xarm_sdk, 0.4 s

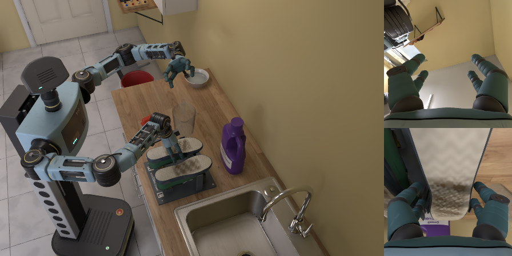R 530 73 1035, 22 15 -97, -51 86 2, 93, tips 19 -55 131, 19 54 131, -19 55 131, -19 -55 131. L 538 190 1369, 25 -96 13, 82 28 49, 83, tips 19 49 131, 19 -50 131, -19 -49 131, -19 49 131. Base. Camera 773 -930 2325, -11 66 -74, 99 17 1
right.set_servo_cartesian([530.2, 72.7, 1035.3, 179.0, 15.1, -149.6])
right.set_gripper_position(706)
right.move_thumb(18.8, -54.6, 130.7)
right.move_index(18.6, 54.5, 131.1)
right.move_middle(-18.6, 54.6, 131.1)
right.move_ring(-18.6, -54.5, 131.2)
left.set_servo_cartesian([537.6, 189.6, 1369.2, 75.3, 59.3, 1.9])
left.set_gripper_position(631)
left.move_thumb(18.8, 49.4, 130.7)
left.move_index(18.6, -49.7, 131.0)
left.move_middle(-18.6, -49.2, 131.1)
left.move_ring(-18.6, 49.1, 130.9)
base.move(0.0, 0.0, 0.0)

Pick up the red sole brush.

right.set_servo_cartesian([530.3, 73.1, 1064.1, 179.0, 15.1, -149.6])
right.set_gripper_position(704)
right.move_thumb(18.7, -54.7, 130.7)
right.move_index(18.6, 54.3, 131.1)
right.move_middle(-18.6, 54.9, 131.1)
right.move_ring(-18.6, -54.6, 131.2)
left.set_servo_cartesian([504.0, 192.6, 1295.5, 122.2, 57.0, 27.6])
left.set_gripper_position(444)
left.move_thumb(18.8, 38.4, 131.5)
left.move_index(18.6, -39.7, 131.1)
left.move_middle(-18.6, -39.3, 131.2)
left.move_ring(-18.6, 38.6, 131.0)
base.move(0.1, -0.2, 0.0)
